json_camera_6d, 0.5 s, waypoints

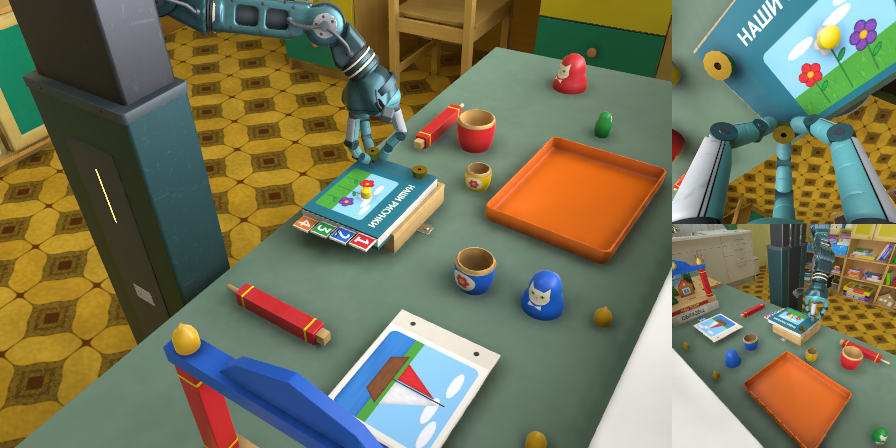R 65 -129 1097, 7 78 62, -96 -12 25, 20, tips 0 -18 151, 15 9 151, -16 9 151. Base. Camera 670, -7 -78 -63
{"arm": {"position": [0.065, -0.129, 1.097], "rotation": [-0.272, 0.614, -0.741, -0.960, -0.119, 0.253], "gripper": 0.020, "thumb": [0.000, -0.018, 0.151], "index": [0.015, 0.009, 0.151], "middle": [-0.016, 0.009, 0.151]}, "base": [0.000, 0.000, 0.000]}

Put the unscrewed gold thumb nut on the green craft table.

{"arm": {"position": [0.064, -0.140, 1.088], "rotation": [-0.257, 0.619, -0.742, -0.964, -0.108, 0.243], "gripper": 0.005, "thumb": [0.000, -0.005, 0.145], "index": [-0.003, -0.002, 0.140], "middle": [0.003, -0.002, 0.140]}, "base": [0.000, 0.000, 0.000]}
